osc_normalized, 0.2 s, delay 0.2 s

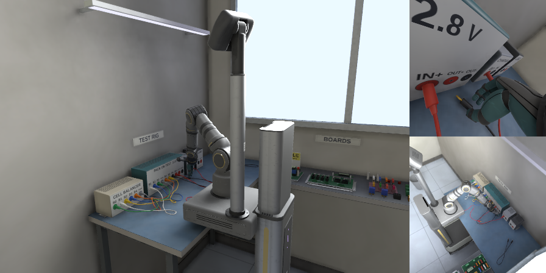R 464 -292 27, 8 7 -99, 45 -89 -3, 19, tips 13 24 104, 17 55 105, 4 55 105. Base. Camera -428 993 625, 50 -84 -22, -86 -51 -2

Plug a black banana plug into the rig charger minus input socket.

[-0.001, 0.004, -0.020, -0.007, 0.012, 0.000, 0.54, 0.000, 0.000, 0.000, 0.000, 0.000, 0.000, 0.000, 0.000, 0.000, 0.000, 0.000, 0.000]
